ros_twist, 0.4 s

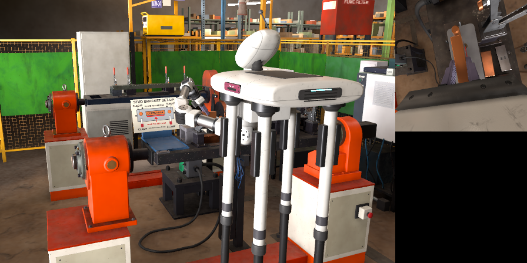R 836 -45 1149, 0 -56 -83, -100 0 0, 24. Base. Camera -1309 881 1602, 90 -36 -24, -37 -93 0

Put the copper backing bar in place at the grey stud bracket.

twist: {linear: {x: 0.004, y: 0.000, z: -0.002}, angular: {x: 0.00, y: 0.00, z: -0.06}}
gripper: {position: 0.000}
cmd_vel: {linear: {x: 0.000, y: 0.000}, angular: {z: 0.000}}
